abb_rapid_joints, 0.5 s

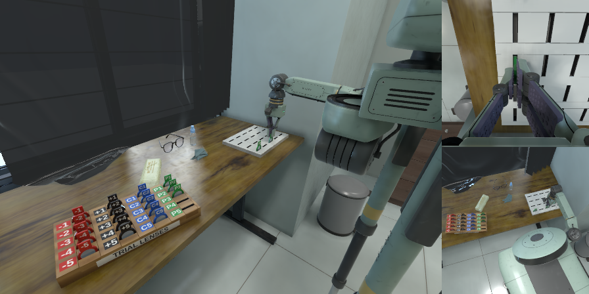R joints 102 94 -84 99 -85 95 -87, 541 -408 64, 0 1 -100, 99 -10 0, 3. Torso joints 578. Base. Camera 237 523 451, 49 -75 -44, -83 -55 2
MoveAbsJ [102.3,94.1,-84.3,99.2,-84.7,94.9,-86.6], vmax, fine, tool0;
g_MoveTo 2.8;
Set_torso [578.2];
Set_base [0.0,0.0,0.0];

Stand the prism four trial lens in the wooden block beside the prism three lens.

MoveAbsJ [101.7,99.0,-79.0,99.3,-78.8,99.3,-84.6], vmax, fine, tool0;
g_MoveTo 0.0;
